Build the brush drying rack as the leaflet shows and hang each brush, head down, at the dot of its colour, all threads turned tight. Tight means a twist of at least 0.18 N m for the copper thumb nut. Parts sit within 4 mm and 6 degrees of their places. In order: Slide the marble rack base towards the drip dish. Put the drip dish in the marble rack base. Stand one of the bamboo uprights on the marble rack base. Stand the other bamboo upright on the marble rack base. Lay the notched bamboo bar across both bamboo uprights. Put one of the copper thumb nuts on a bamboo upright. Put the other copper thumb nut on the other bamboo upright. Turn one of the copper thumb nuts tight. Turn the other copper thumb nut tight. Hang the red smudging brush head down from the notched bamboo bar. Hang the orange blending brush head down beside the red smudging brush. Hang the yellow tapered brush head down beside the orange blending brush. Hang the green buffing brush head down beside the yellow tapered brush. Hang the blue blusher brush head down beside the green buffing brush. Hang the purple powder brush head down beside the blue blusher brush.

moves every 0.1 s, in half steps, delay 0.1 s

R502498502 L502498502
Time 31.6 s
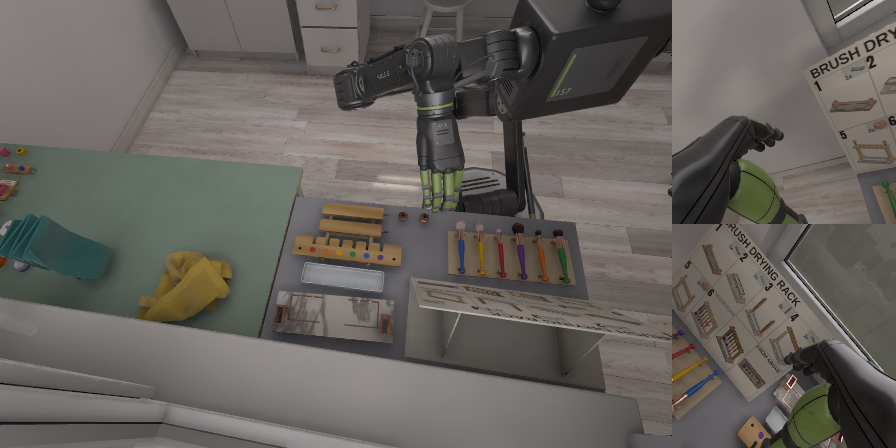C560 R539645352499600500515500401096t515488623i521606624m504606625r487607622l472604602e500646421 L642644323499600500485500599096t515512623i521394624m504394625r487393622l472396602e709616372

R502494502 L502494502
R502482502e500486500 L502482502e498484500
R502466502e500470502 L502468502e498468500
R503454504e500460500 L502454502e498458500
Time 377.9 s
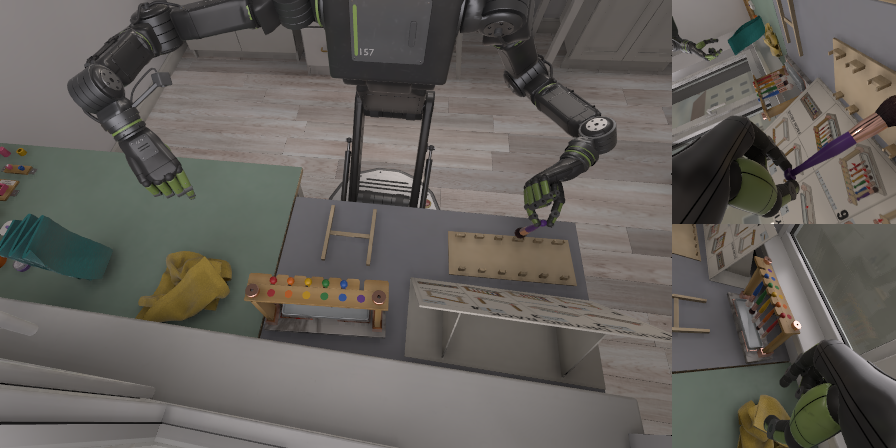C560 R409645357500600499564499423022t515521624i515572625m507544574r490540566l479539560e390616445 L599676344487526404599500487003t515466624i516441625m506455563r490457556l478459551e613676456

L444472488481504505500
L421482488488506502500
L407492486492508501500
L401496485494508503500t502491498l500499500
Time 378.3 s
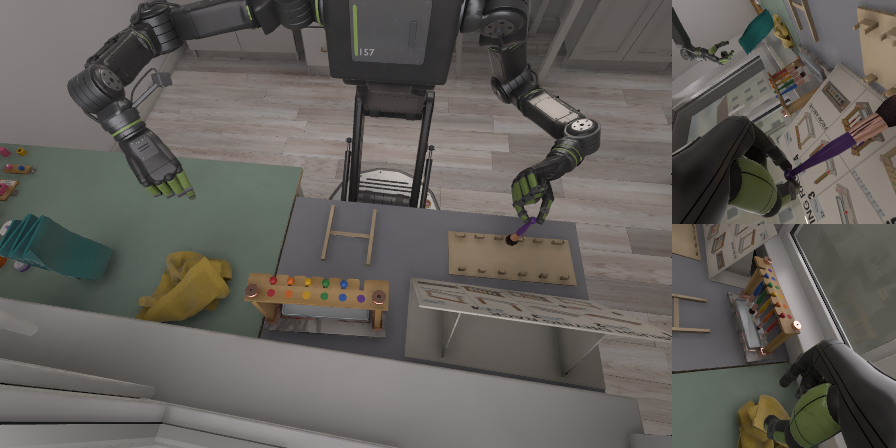C560 R409645357500600499564499423022t515521624i515572625m507544574r490540566l479539560e390616445 L585670341484513402599500484003t515466624i516441625m506455563r490457556l478459551e606681453

L399496485496508503500
L399494485496506501500
L399494485496506501500
L399494485496508503500e477512467
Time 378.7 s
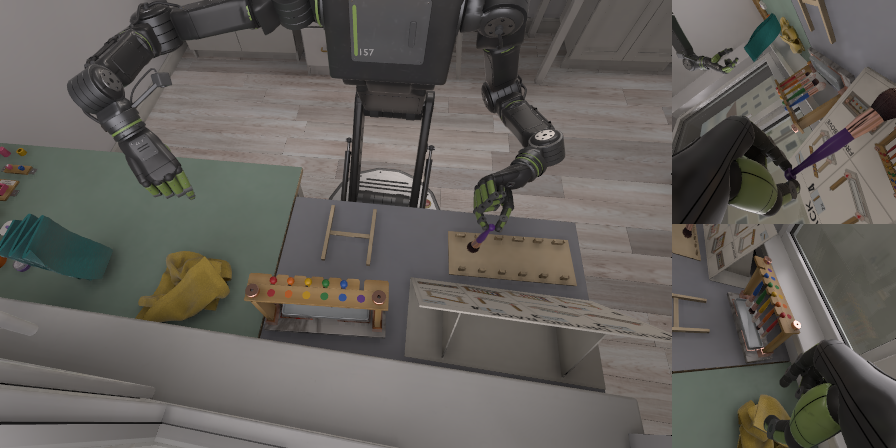C560 R409645357500600499564499423022t515521624i515572625m507544574r490540566l479539560e390616445 L565669337479509403598500479003t516466624i516441625m506455563r490456555l478458551e601684449

L401496485496508503500e486510464
L401498485494508501500e492508459
L403498486494508501500e485510456
L401496487496508503500e480508450
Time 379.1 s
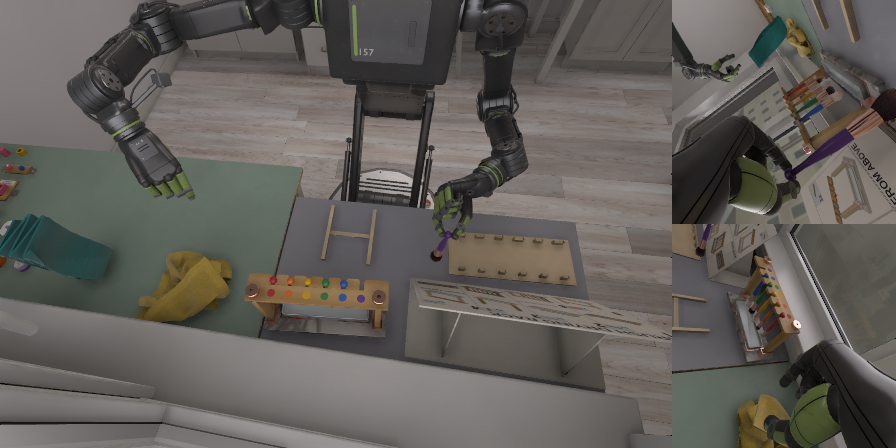C560 R409645357500600499564499423022t515521624i515572625m507544574r490540566l479539560e390616445 L539668333473505404596500473003t516466624i516441625m506455563r490456555l478458551e595687439

L401496485496508503500e477508445
L401496485496508501500e480504438
L403496485496508501500e482500434
L410496481496506501500e482498432
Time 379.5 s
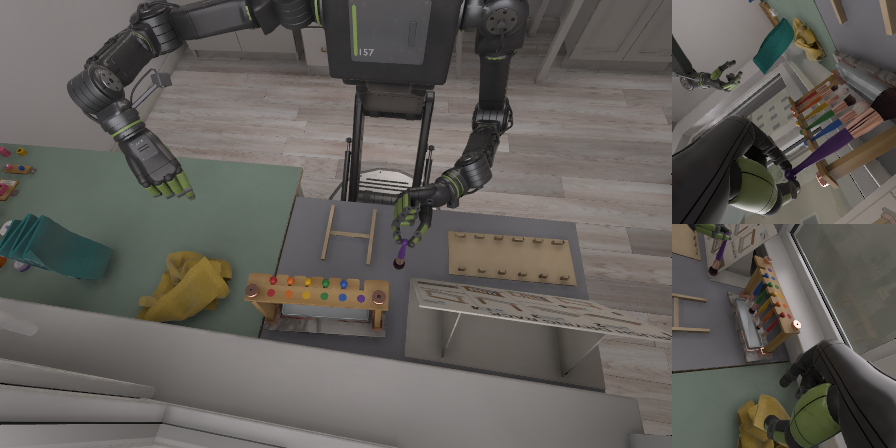C560 R409645357500600499564499423022t515521624i515572625m507544574r490540566l479539560e390616445 L520667330469502405595500469003t516466624i516441625m506455563r490456556l478458551e592688429

L421498476496506501500e478496435
L445500468e486490435
L470500460e501486437
L490500463500502500500e505486451
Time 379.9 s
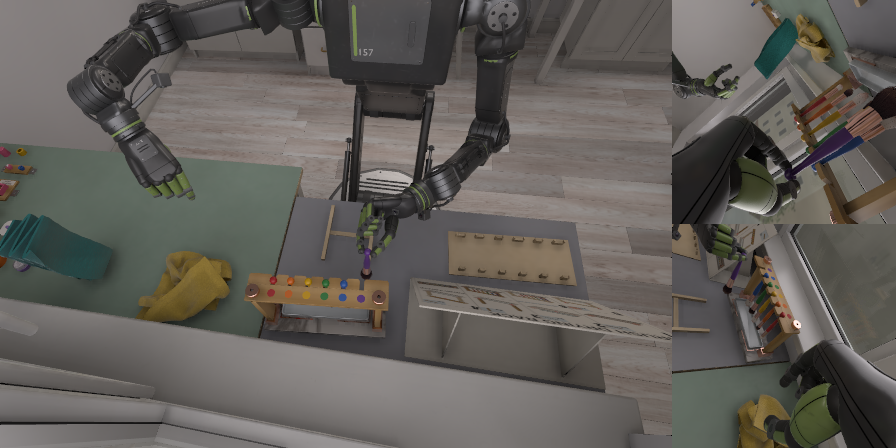C560 R409645357500600499564499423022t515521624i515572625m507544574r490540566l479539560e390616445 L501667323465499406594500465003t516466624i516441625m506455563r490456556l478458551e588686412

L500498474e501490469
L502498490e500496486
Le499500494
L502496502
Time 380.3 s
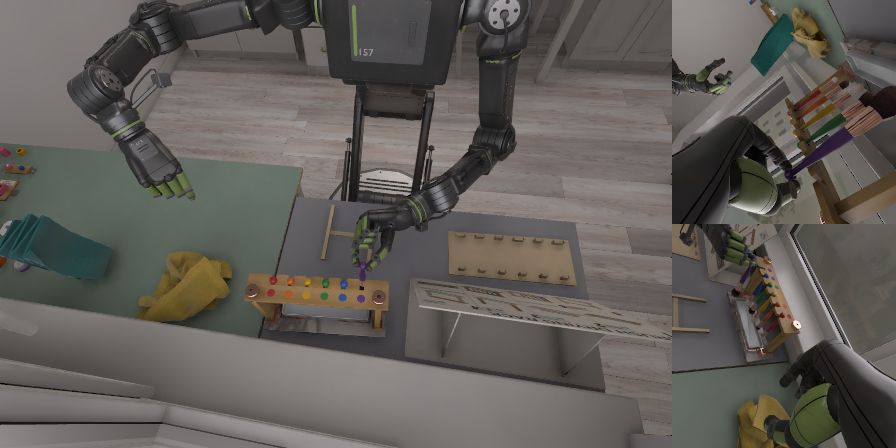C560 R409645356500600499564499423022t515521624i515572625m507544574r490540566l479539560e390616445 L500667318465499407593500465003t516466624i516441625m506455563r490456556l478458551e588685408

Lt500491497i502509497
hold
hold
L501500496
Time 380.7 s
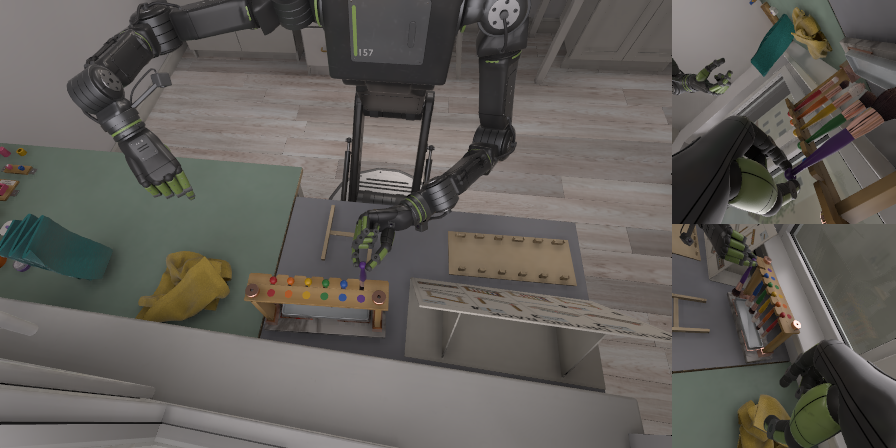C560 R409645357500600499564499423022t515521624i515572625m507544574r490540566l479539560e390616445 L500666318464499407593500464003t516466624i516441625m506455563r490456556l478458551e588685408

L500500490500500498500
L501500482499500496500
L503500477
L500500476500500498500
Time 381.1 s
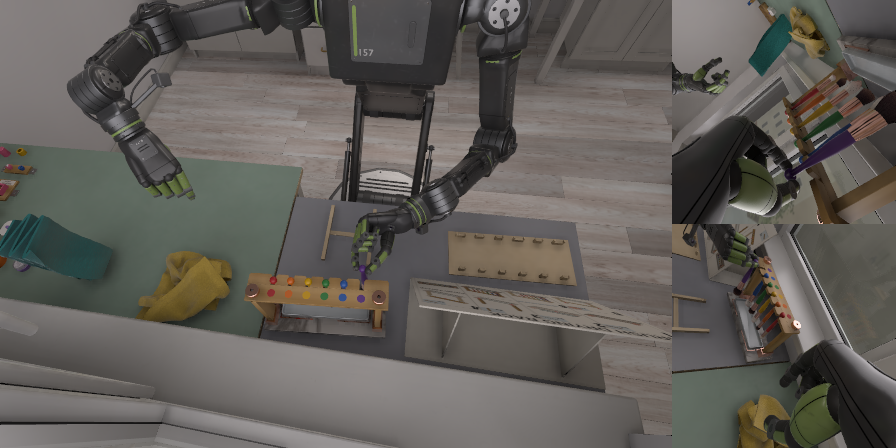C560 R409645357500600499564499423022t515521624i515572625m507544574r490540566l479539560e390616445 L500667315464499407593498464003t515466624i517441625m506455563r490456556l478458551e588684404

L500500476
L501500480
L502502486
L502502490
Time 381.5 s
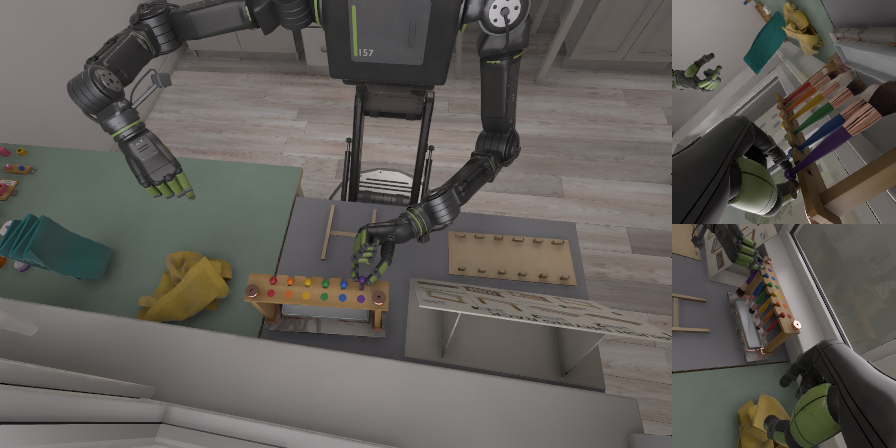C560 R409645357500600499564499423022t515521624i515572625m507544574r490540566l479539560e389616445 L500667310464500407593498464003t516465624i516441625m506455563r490456556l478458551e588682400

hold
L502498500
L502498500
hold
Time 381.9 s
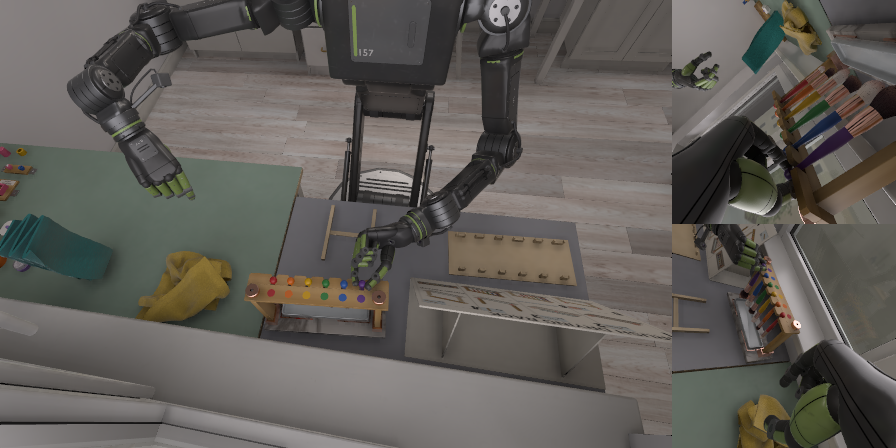C560 R409645357500600499564499423022t515521624i515572625m507544574r490540566l479539560e390616445 L500668309464500407593498464003t516465624i516441626m506455563r490456556l478458551e588682399

hold
hold
hold
hold
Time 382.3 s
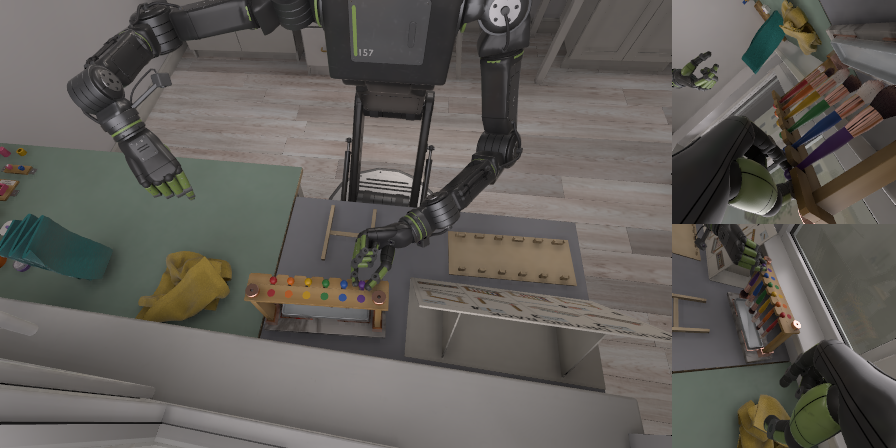C560 R409645357500600499564499423022t515521624i515572625m507544574r490540566l479539560e390616445 L500668308464500407593498465003t516465624i516441626m506455563r490456556l478458551e588682399

L504498501
hold
hold
Lt500494499i500508498
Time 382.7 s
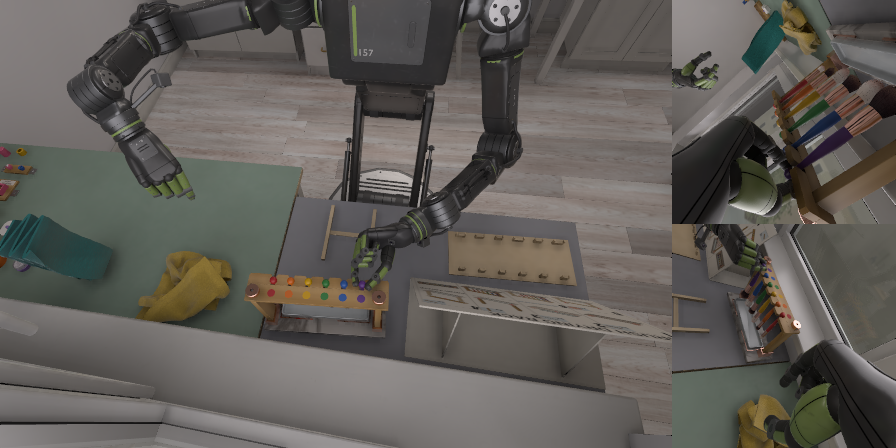C560 R409645357500600499564499423022t515521624i515572625m507544574r490540566l479539560e390616445 L500668308464500407593498464003t516465624i516441626m506455563r490456556l478458551e589681399

Lt500498499i500503499
Lt500501500i500499500
Lt500503500i500497500
Lt500505500i500496500
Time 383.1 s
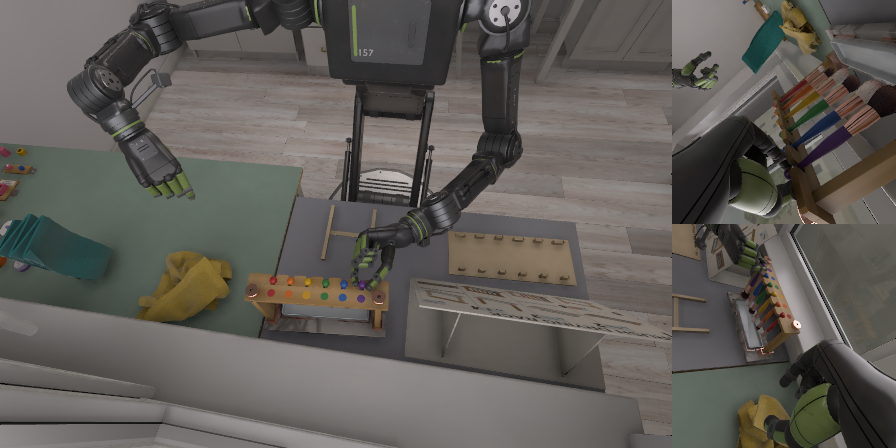C560 R409645357500600499564499423022t515521624i515572625m507544574r490540566l479539560e389616445 L500668308465500407593498465005t516466624i516439626m506455563r490456556l478458551e589681399

Lt500504500
Li500497500m500500502r500501502l500501501
Lm500502507r501503504l501503503
Lt500501500m500501504r500502506l501502504
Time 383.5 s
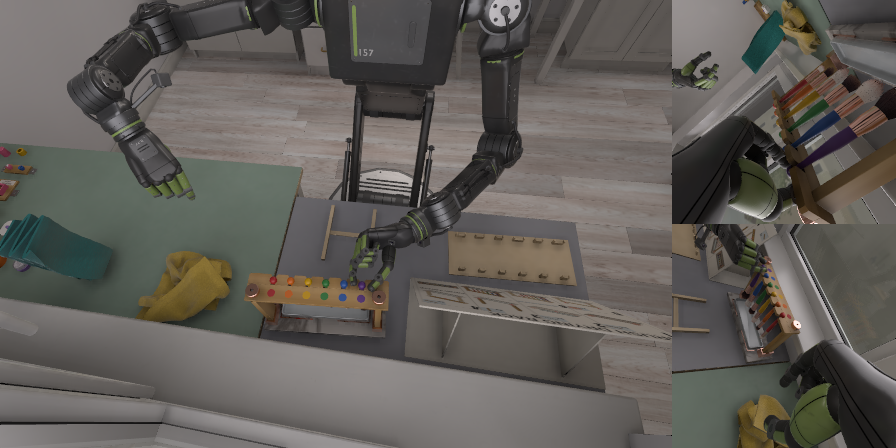C560 R409645357500600499564499423022t515521624i515572625m507544574r490540566l479539560e389616445 L500668308465500407593497465011t515471624i516435626m506455565r490458557l478459552e589681399

Lm500501506r500501504l501501506
Lm500500505l501500505
Li499500499m500500505r500500502
Lr500500502l500500502
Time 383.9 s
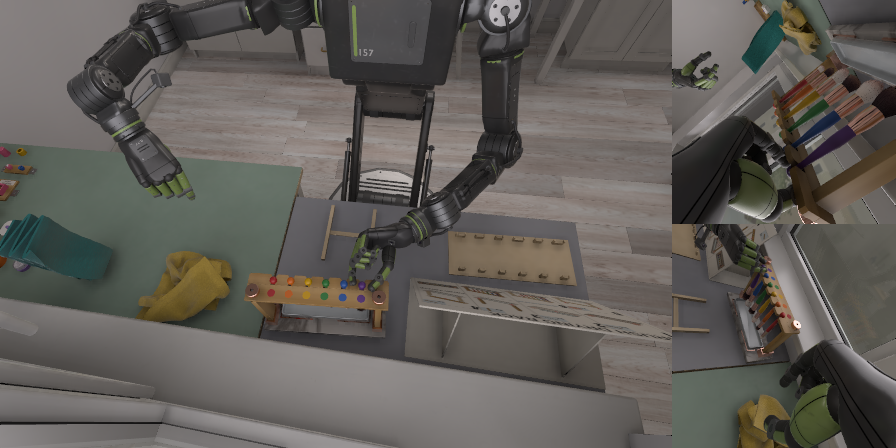C560 R409645357500600499564499423022t515521624i515572625m507544574r490540566l479539560e389616445 L500668308465500407593497465011t515471624i516434626m506456572r490459562l479460557e589681399

Li499500500m500500502r500500502
Lr500500502l500500501
Lr500500502
hold
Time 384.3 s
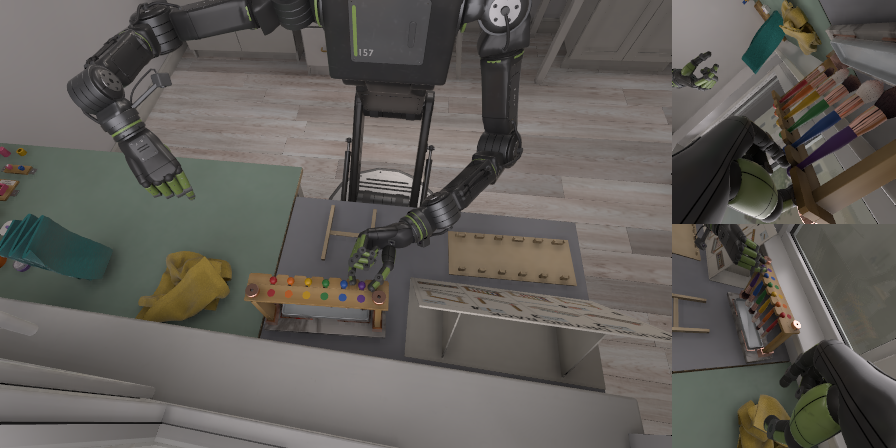C560 R409645357500600499564499423022t515521624i515572625m507544574r490540566l479539560e390616445 L500668308464500407593498465011t515471624i515434626m507457574r490459564l478461559e589681399

Lr500501501
Lr500501501
hold
hold
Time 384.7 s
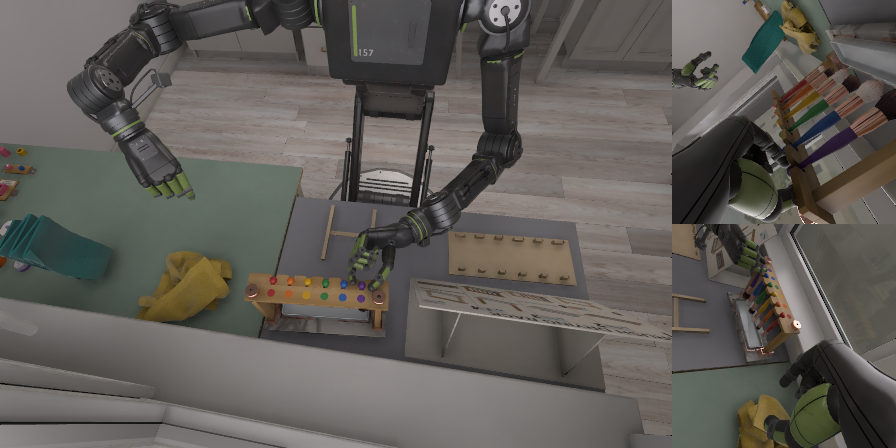C560 R409645357500600499564499423022t515521624i515572625m507544574r490540566l479539560e390616445 L500668308464500407593498465011t515471624i515434626m507457574r490460566l478461559e589681399

hold
hold
hold
L505494507
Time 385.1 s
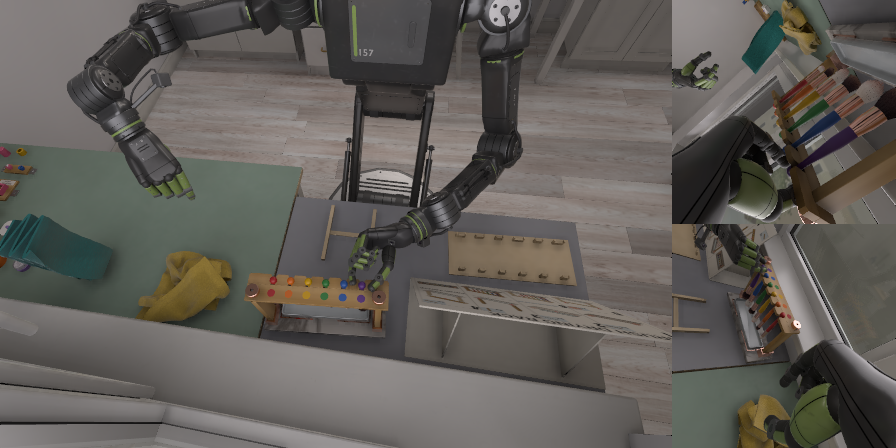C560 R409645357500600499564499423022t515521624i515572625m507544574r490540566l479539560e390616445 L500668308464500407593498465011t515471624i515434626m507457574r490460566l478460559e589681399

L508492515
L515488530
L519484546e506514540
L527480559504500497500e506516552
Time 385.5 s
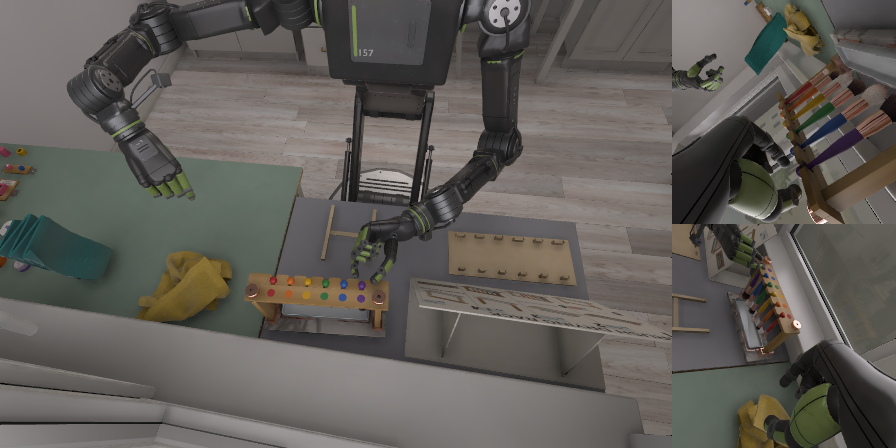C560 R409645356500600499564499423022t515521624i515572625m507544574r490540566l479539560e390616445 L502666313464500407593497464011t515471624i515434626m507457574r490460566l478460559e590682402

L533476568510500497500e506516556
L539474569517500493500e506514550
L542472566525500490500e501510536
L544470560528498488500e501504518
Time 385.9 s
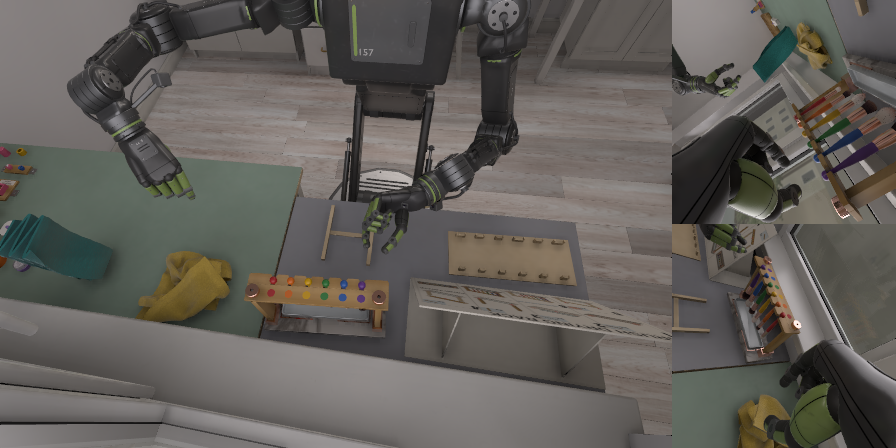C560 R409645357500600499564499423022t515521624i515572625m507544574r490540566l479539560e390616445 L509662327464510407593497464011t515471624i515434626m507457574r490460566l478460559e591686413

L545470556530498487500e502500502
L542472552531498489500
L538474549527500490500
L528480538521500491500
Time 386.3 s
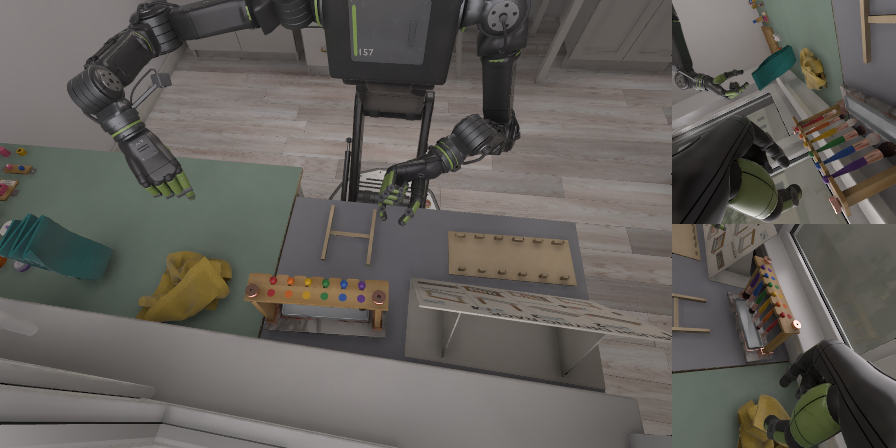C560 R409645357500600499564499423022t515521624i515572625m507544574r490540566l479539560e390616445 L517657340467533412593498464011t515471624i515434626m507457574r490460566l478460559e592686415

L520486523513500494500
L510492513508500497500
hold
hold
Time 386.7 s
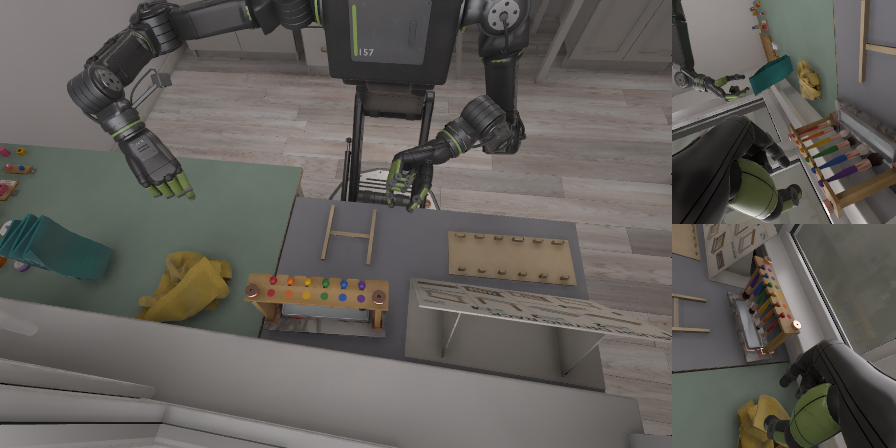C560 R409645357500600499564499423022t515521624i515572625m507544574r490540566l479539560e390616445 L521655344469542415593497464011t515471624i515434626m507457574r490460566l478460559e594685411

hold
hold
hold
hold
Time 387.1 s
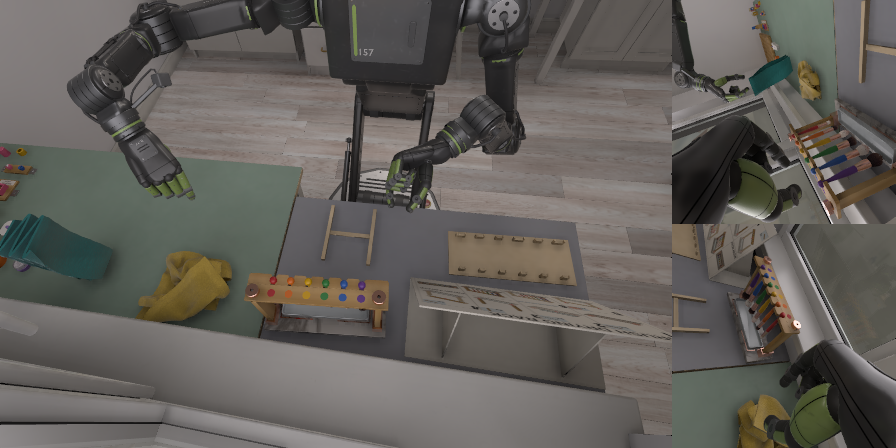C560 R409645357500600499564499423022t515521624i515572625m507544574r490540566l479539560e390616445 L521655344469542415593497464011t515471624i515434626m507457574r490460566l478460559e594685411

hold
hold
hold
hold
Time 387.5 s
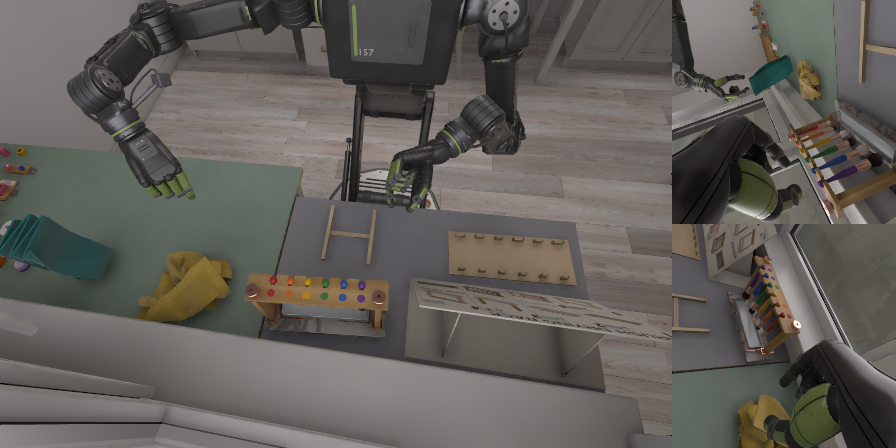C560 R409645357500600499564499423022t515521624i515572625m507544574r490540566l479539560e390616445 L521655344469542415593497464011t515471624i515434626m507457574r490460566l478460559e594685411

done
